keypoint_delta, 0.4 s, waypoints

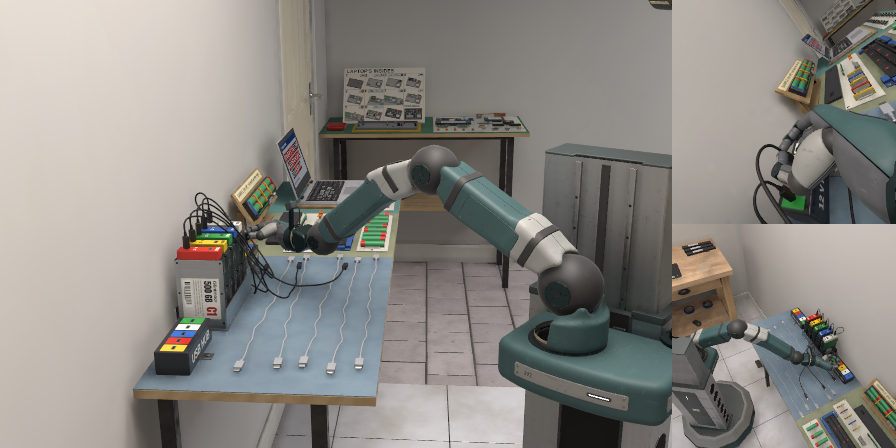R -241 570 1833, -99 12 5, 7 11 99, 0, tips 17 36 106, 20 50 108, 6 46 63. Base. Camera 681, -1 29 96, 100 2 0

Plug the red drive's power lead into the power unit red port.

R474510504500498492500499501t502512494i502489492m500500500 B500500500
